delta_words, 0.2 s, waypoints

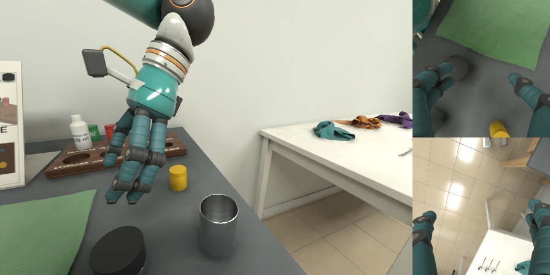R 341 -132 -34, 0 100 0, -70 0 72, 126, tips 0 -75 146, 12 74 147, -12 74 147. L -122 122 191, -42 85 -32, -62 -1 78, 79, tips 0 49 146, 12 -48 147, -12 -48 147. Base. Head 46 21. Camera 1079, 0 35 94, 100 0 0

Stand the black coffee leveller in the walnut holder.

R right 0 L right 9 down 5 near 21 tipaway 2 ccw 8 tipright 3 open 1i500500500m500500500 B500500500
